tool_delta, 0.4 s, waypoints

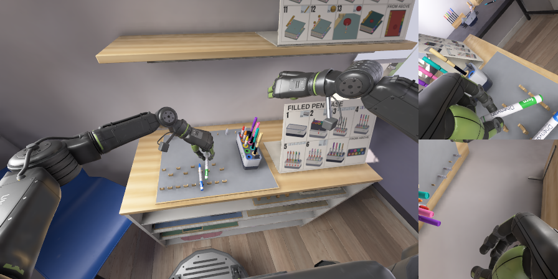R 240 271 483, 10 59 80, -99 -1 12, 8, tips 20 27 125, 21 61 126, 5 39 109, -9 34 64, -20 35 59. L -12 480 369, 17 99 4, -98 16 14, 0, tips 23 -39 124, 22 -61 124, 5 -37 69, -9 -34 64, -20 -36 59. Base. Camera 585, 0 72 70, 100 0 0

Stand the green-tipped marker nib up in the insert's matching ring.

R500500500500500500499t500500500i500499500m500500500r500500500l501499501 L470429475508456526500t501492497i499507498m500500500r500501500l501500501 B500500500
